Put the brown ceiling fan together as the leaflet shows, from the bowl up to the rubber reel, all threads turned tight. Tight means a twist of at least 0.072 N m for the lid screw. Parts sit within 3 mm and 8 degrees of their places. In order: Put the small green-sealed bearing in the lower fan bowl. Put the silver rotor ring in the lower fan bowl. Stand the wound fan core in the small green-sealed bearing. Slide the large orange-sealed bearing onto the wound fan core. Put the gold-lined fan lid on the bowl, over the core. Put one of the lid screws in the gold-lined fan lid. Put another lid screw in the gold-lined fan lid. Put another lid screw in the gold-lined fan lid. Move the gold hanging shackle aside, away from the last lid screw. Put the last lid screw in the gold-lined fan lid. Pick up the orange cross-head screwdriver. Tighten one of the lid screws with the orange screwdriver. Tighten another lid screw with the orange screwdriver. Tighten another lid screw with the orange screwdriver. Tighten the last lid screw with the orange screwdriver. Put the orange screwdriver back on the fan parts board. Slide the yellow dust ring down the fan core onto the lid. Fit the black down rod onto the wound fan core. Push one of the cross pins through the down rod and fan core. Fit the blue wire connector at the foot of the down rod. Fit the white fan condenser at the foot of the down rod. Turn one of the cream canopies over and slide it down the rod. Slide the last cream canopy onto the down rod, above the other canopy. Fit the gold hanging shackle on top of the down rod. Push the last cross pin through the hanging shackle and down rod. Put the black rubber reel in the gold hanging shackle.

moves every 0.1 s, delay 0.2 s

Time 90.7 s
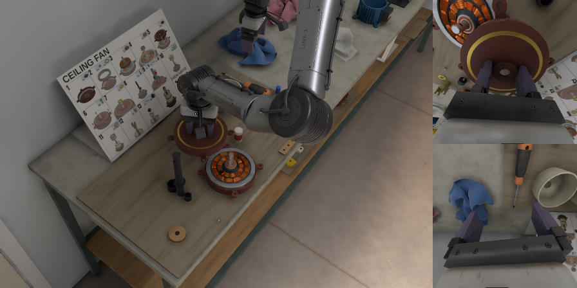C551 R529734547500600500459500409094e572690617 L488741457499600501401499513046e542667402

L536504477
L524508485
L511512493
L502512498
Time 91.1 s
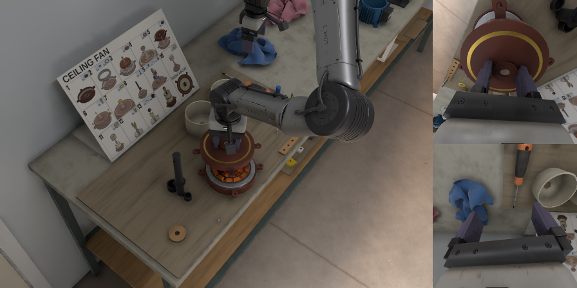C551 R529734547500600500459500409094e572690617 L508743445500600501401500514046e558656395

L500510500
L500505500
hold
L499499499
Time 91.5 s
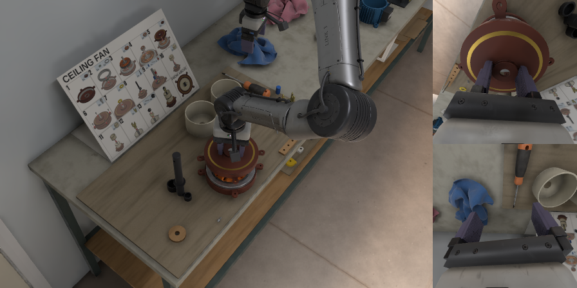C551 R529734547500600500459500409094e572690617 L510748444500600501401500514046e559657396

hold
L500499500
hold
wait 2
L500502499
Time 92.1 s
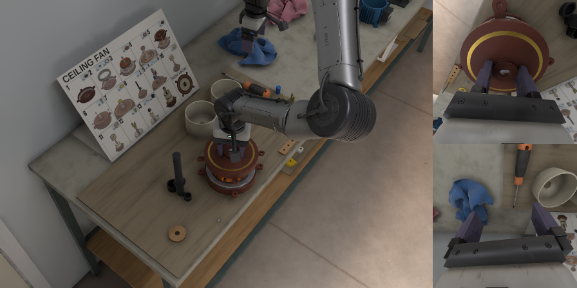C551 R529734547500600500459500409094e572690617 L510748444500600501401500514046e559658396

L500505499
L500509499e495503501
L500512499
L499517499
L501522500
